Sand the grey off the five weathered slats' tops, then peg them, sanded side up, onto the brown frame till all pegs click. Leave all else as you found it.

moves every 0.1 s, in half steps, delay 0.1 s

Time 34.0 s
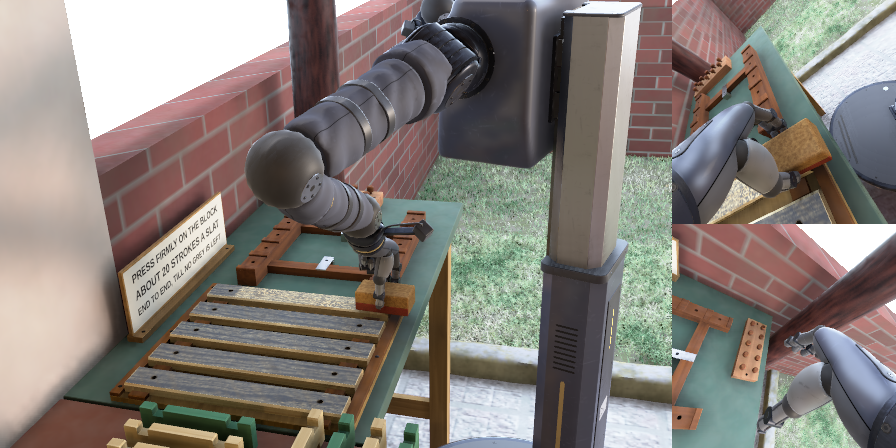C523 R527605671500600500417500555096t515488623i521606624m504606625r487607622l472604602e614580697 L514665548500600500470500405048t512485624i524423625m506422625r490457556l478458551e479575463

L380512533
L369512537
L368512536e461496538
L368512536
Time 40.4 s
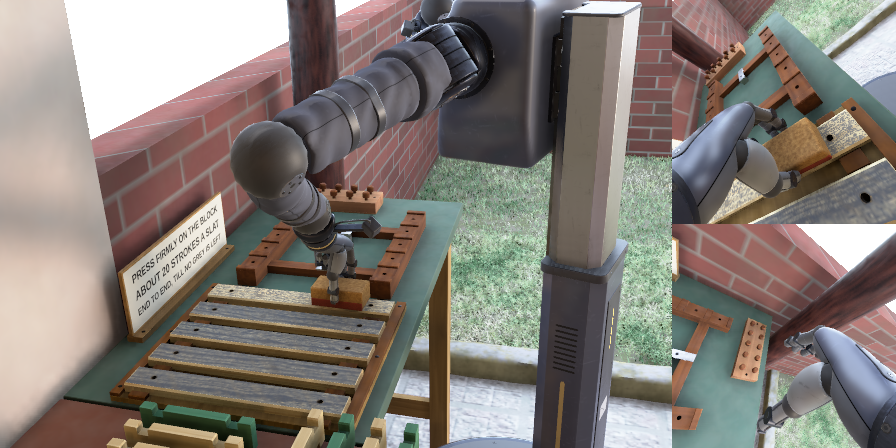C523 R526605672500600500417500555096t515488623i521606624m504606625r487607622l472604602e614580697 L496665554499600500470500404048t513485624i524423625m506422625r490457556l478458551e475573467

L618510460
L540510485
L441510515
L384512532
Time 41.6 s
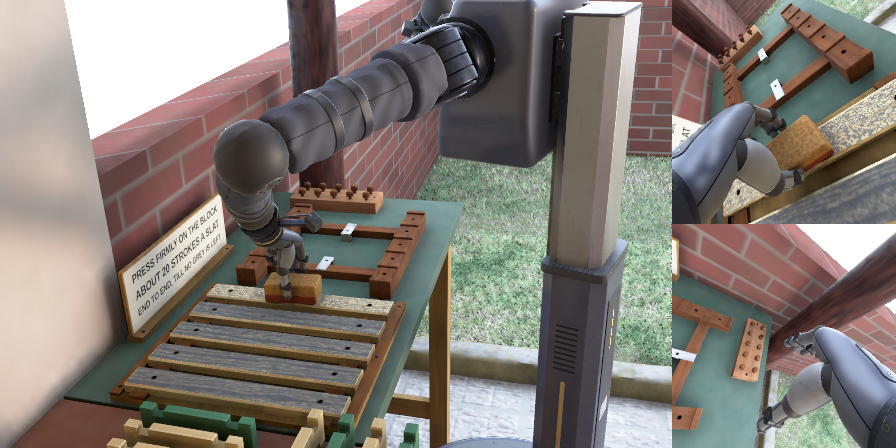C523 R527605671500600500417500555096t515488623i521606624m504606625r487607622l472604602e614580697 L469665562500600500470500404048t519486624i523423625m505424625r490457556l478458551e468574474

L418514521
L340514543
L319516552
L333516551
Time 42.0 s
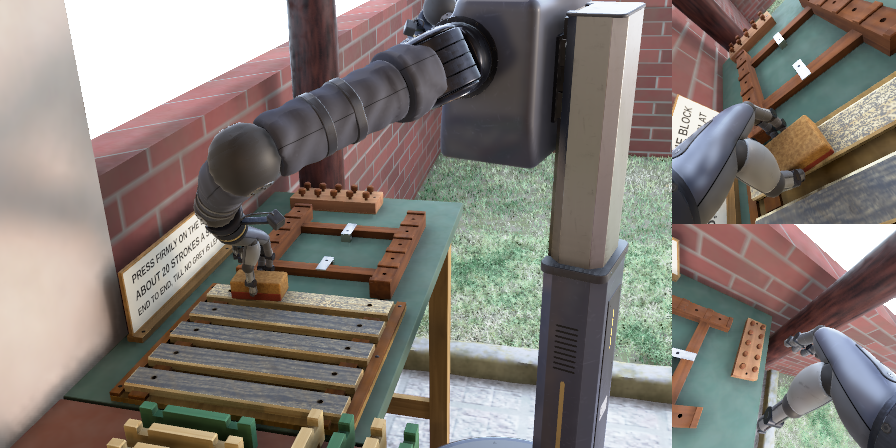C523 R527604671500600500417500555096t515488623i521606624m504606625r487607622l472604602e614579697 L448665568500600500471500404048t519486624i523423625m505424625r490457556l478458551e464577481

L433514519e483516541
L566514476e514482462
L657514446
L694514433t506456486
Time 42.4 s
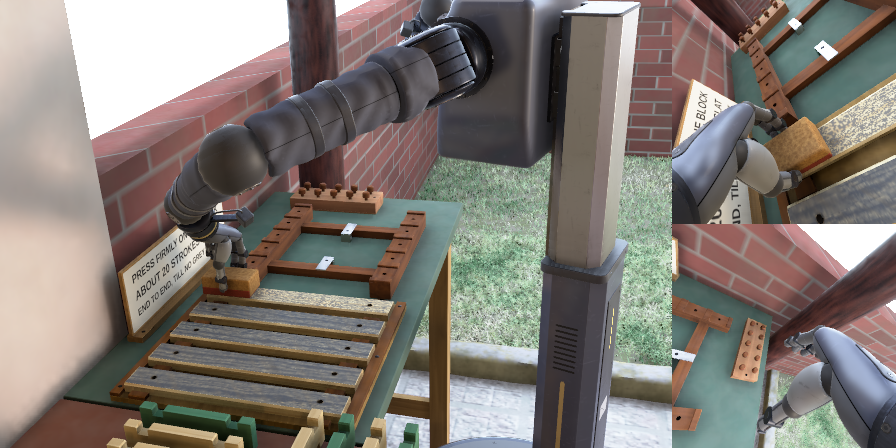C523 R526605672500600500417500555096t515488623i521606624m504606625r487607622l472604602e614580697 L443665570499600500471500404048t514485624i523423625m505423625r490457556l478458551e461579488

L694512436
L667512446t508456485
L640512455
L632512459
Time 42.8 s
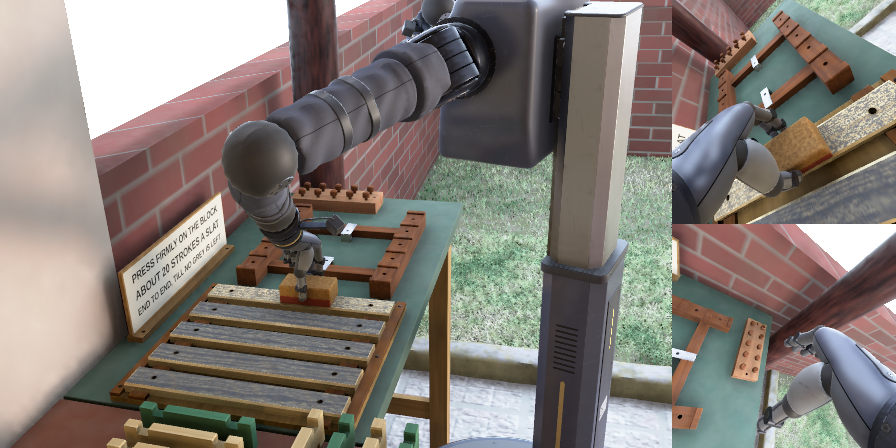C523 R527605671500600500417500555096t515488623i521606624m504606625r487607622l472604602e614580697 L481665558498600501471500404048t515486624i523423625m505423625r490457556l478458551e471574471

L630512457
L629510456
L625510458
L559510478t507455485
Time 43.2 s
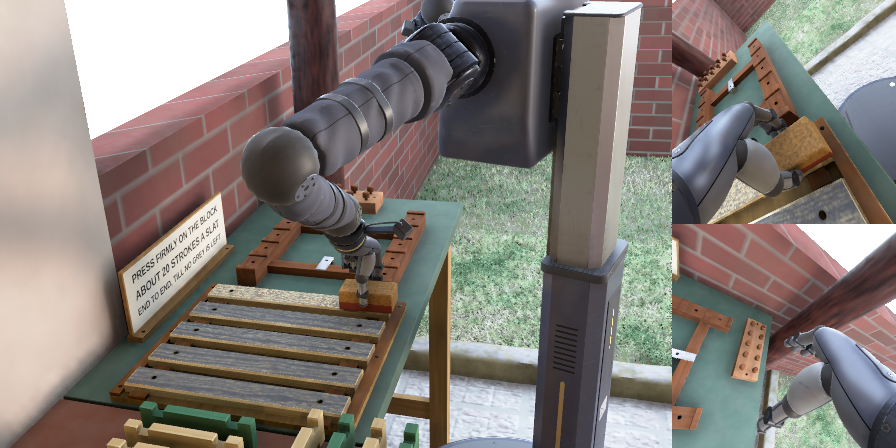C523 R527605671500600500417500555096t515488623i521606624m504606625r487607622l472604602e614580697 L508665550499600500470500405048t516486624i523423625m505423625r490457556l478458551e478574464

L461510508
L396512528
L372512537e464492532
L366512537
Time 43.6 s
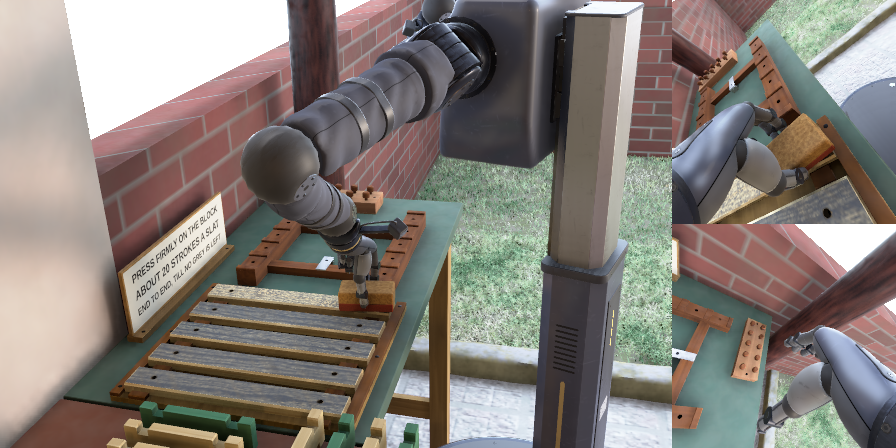C523 R527605671500600500417500555096t515488623i521606624m504606625r487607622l472604602e614580697 L500665553500600500470500404047t524486624i523422625m505425625r490457556l478458551e478574464

L366512537t497455485m500519494
L365512536
L344514542
L323514550t496455485
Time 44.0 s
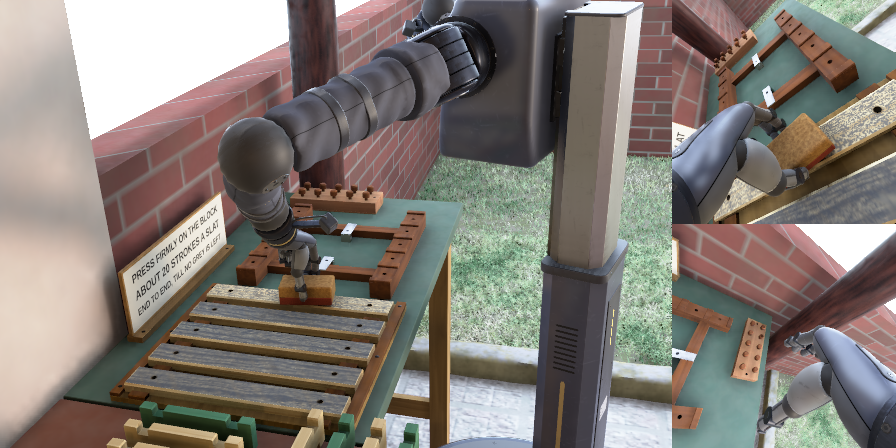C523 R527605671500600500417500555096t515488623i521606624m504606625r487607622l472604602e614579697 L471665561500600500470500404047t524486624i523422625m506425625r490457556l478458551e470573472

L318514553
L325516551e455538594
L384514532e469524569
L512514492e502500494
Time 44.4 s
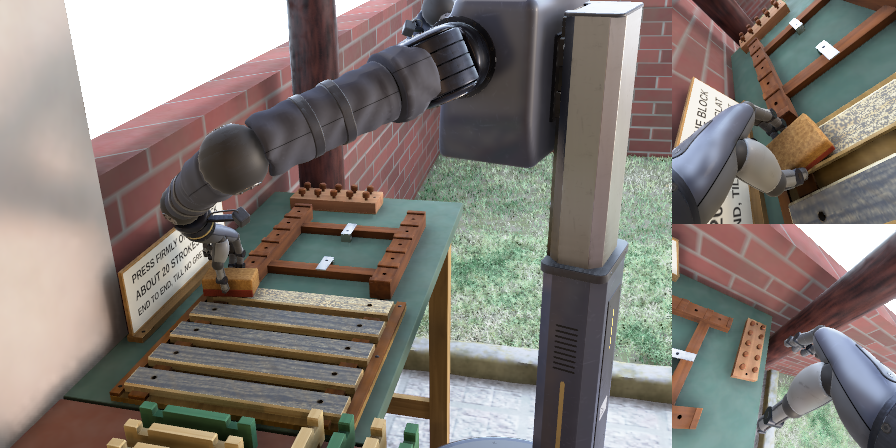C523 R527605671500600500417500555096t515488623i521606624m504606625r487607622l472604602e614579697 L435665573500600500471500404047t522486624i523423625m506425625r490457556l478458551e460579489

L619514458e530478433
L677514440t502455485m500521492e543468415
L695514435
L678512443t503456485m500522493
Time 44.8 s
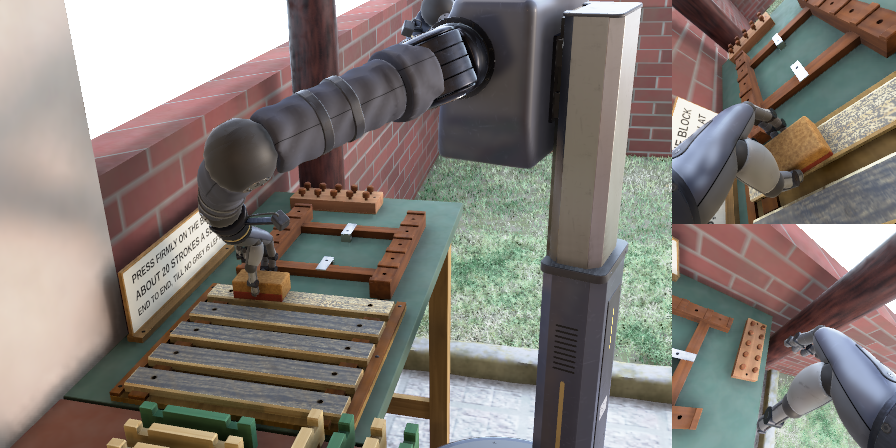C523 R527604671500600500417500555096t515488623i521606624m504606625r487607622l472604602e614580697 L460665565499600500471500404048t516486624i523423625m505423625r490457556l478458551e464575480

L650512453
L633512457
L630512457
L630510457
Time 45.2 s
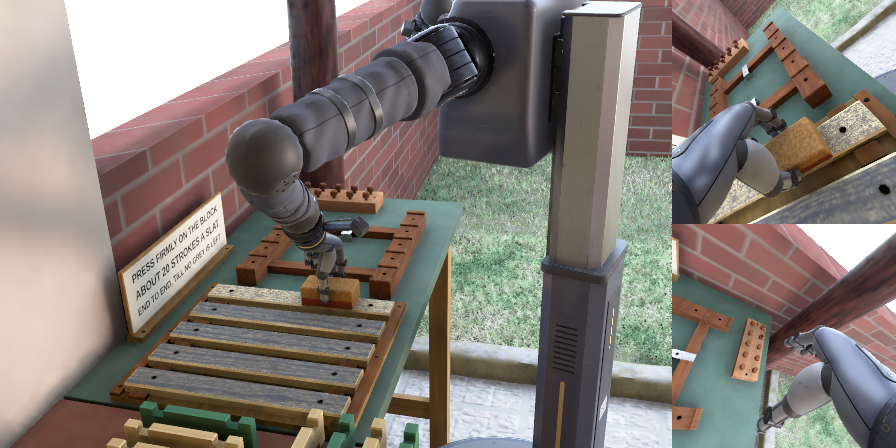C523 R526605672500600500417500555096t515488623i521606624m504606625r487607622l472604602e614580697 L491665555499600501470500404048t514486624i523423625m506423625r490457556l478458551e473572468

L629510456
L601510466t507456485m500522492
L511510494
L423512521
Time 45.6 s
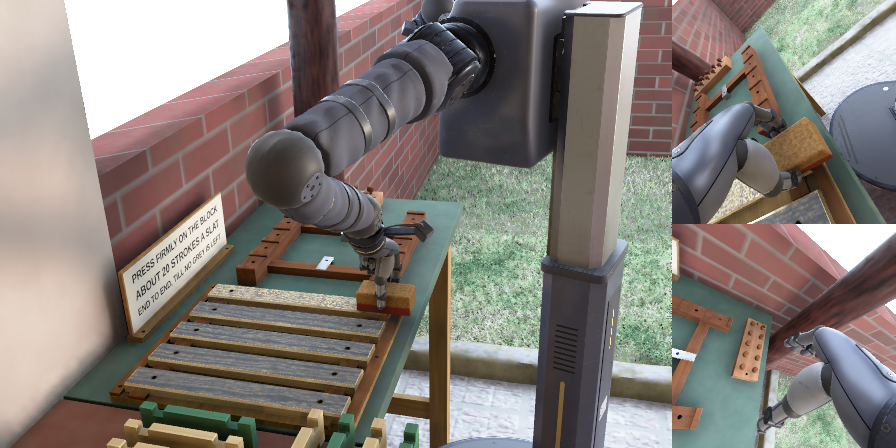C523 R527605671500600500417500555096t515488623i521606624m504606625r487607622l472604602e614580697 L514665549500600500470500405048t515486624i524423625m506423625r490457556l478458551e479575463

L378512534
L368512536
L368512536e460494540
L368512536t499455485m499520493e460500542
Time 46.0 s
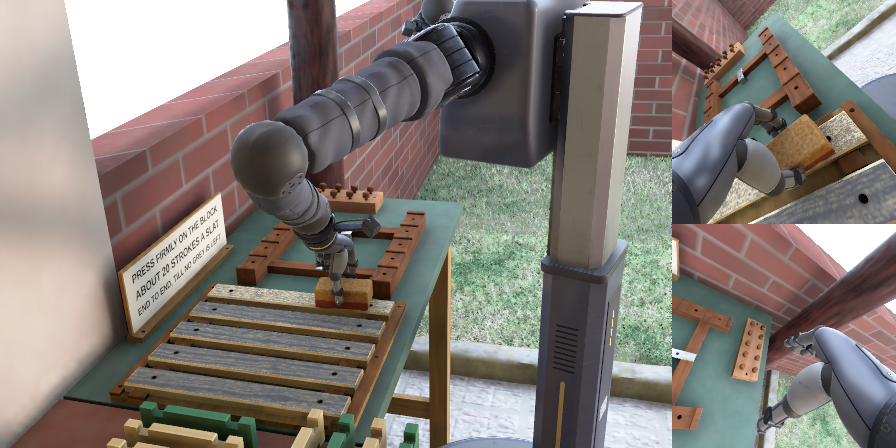C523 R527605671500600500417500555096t515488623i521606624m504606625r487607622l472604602e614580697 L490665556500600500470500404048t520486624i524423625m507424625r490457556l478458551e474573467

L352512541e465514543
L327514548
L312514554
L318514553
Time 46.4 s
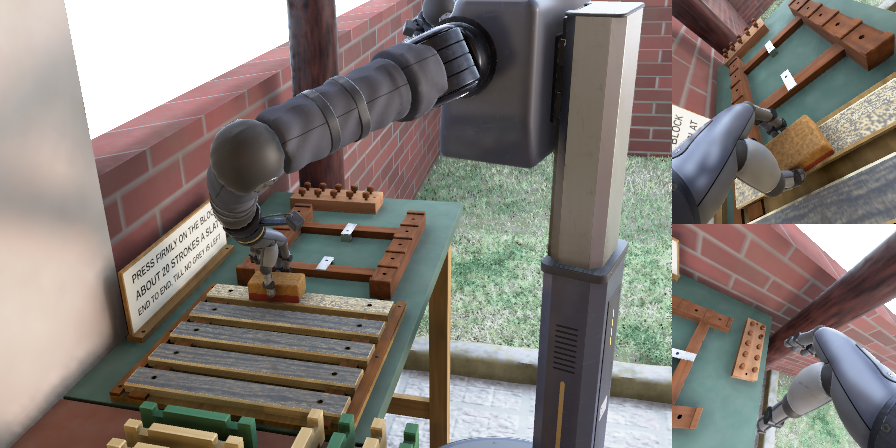C523 R527604671500600500417500555096t515488623i521606624m504606625r487607622l472604602e614579697 L456665566500600500470500404048t519486624i524423625m507424625r490457556l478458551e466575478

L346516546
L460514510e490508523
L586514469e519478451
L664514444t504456485m499522493e540468415
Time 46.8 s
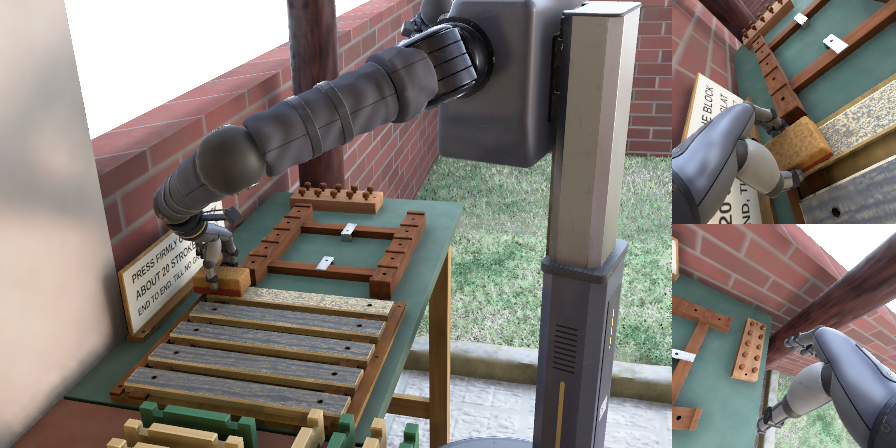C523 R526605672500600500417500555096t515488623i521606624m504606625r487607622l472604602e614580697 L437665572500600500471500404048t515485624i524423625m506423625r490457556l478458551e459580491

L693512435
L687512438t509456486
L658512450
L638512458
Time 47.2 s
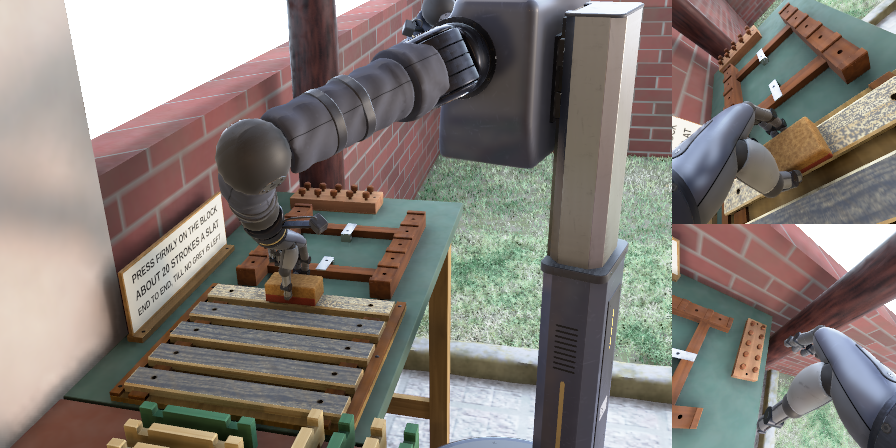C523 R527604671500600500417500555096t515488623i521606624m504606625r487607622l472604602e614580697 L475665560498600500471500404048t515485624i524423625m506423625r490457556l478458551e469574474

L632512459
L632510456
L629510456
L622510458t507456485
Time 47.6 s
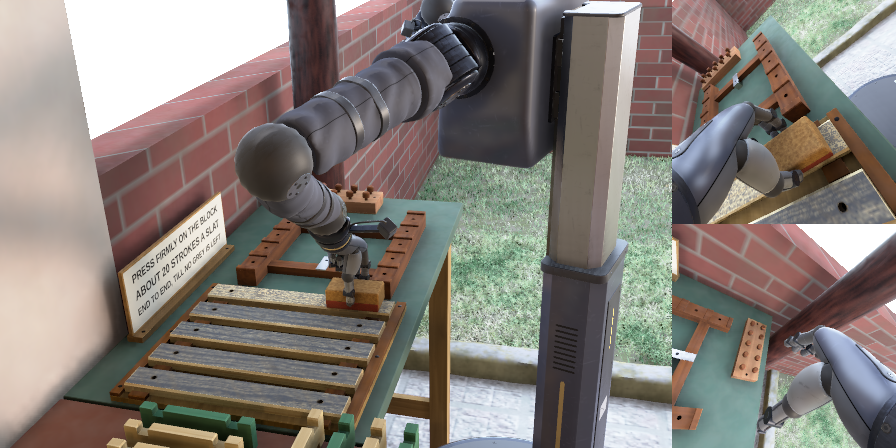C523 R526605672500600500417500555096t515488623i521606624m504606625r487607622l472604602e614580697 L502665552499600500470500405048t516486624i523423625m506423625r490457556l478458551e476573465

L550510480
L451510513
L390510531
L371512536
